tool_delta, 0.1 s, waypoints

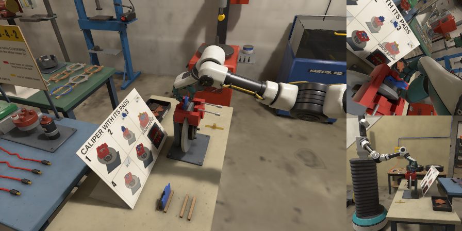R 33 450 708, 10 96 28, -94 0 33, 23, tips 15 28 124, 24 65 125, 6 65 125, -10 41 63, -22 40 57. Base. Camera 1490, -2 60 80, 100 4 0

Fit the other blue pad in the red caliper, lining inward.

R494500481500500498501t500500500i500500500m500500500r500500502l500501501 B500500500
